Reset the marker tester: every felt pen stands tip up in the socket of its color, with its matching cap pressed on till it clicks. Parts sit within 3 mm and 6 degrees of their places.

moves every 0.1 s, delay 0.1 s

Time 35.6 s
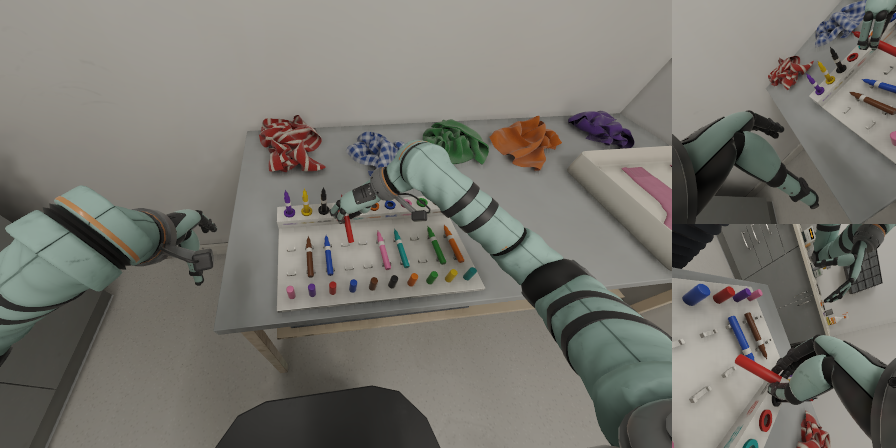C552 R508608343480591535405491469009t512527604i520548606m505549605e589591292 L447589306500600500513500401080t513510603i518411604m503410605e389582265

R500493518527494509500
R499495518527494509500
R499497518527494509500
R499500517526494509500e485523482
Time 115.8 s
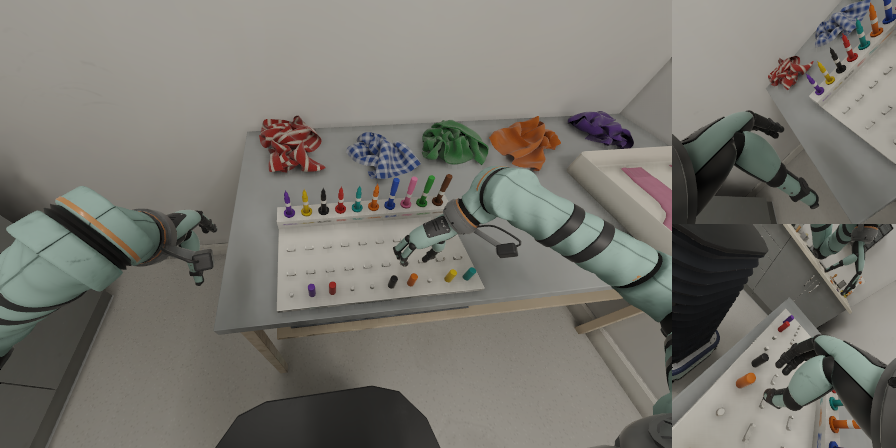C552 R543613316501600501400501492030t513518604i520561605m505561605e619577273 L447589306500600500513500401080t513510603i518411604m503410605e388583265

R502507491
hold
R500499499
hold
hold
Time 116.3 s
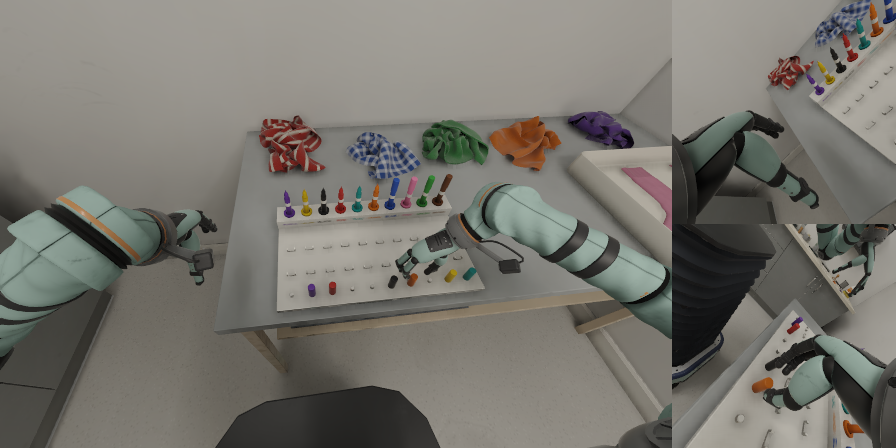C552 R544617312501600500400501492030t513518604i520561605m505561605e621578269 L447589306500600500513500401080t513510603i518411604m503410605e389583265

hold
hold
R499499499
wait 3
R500508499t499504500i500495500m500495500
R500517499
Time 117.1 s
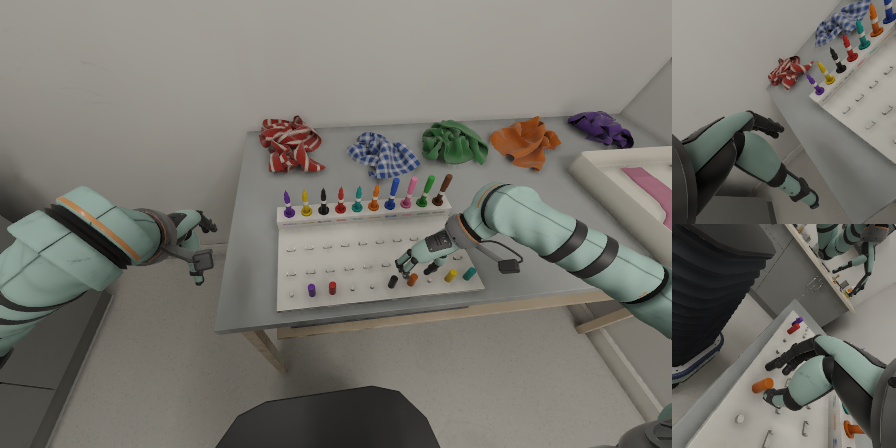C552 R544617312501600500400501492030t513518604i520561605m505561605e621579269 L447589306500600500513500401080t513510603i518411604m503410605e389583265

R500516499t500504500i500495500m500495500
R500511499t500504500i500495500m500494500
R500505499t500504500i500495500m500495500
Rt500504500i500495500m500494500
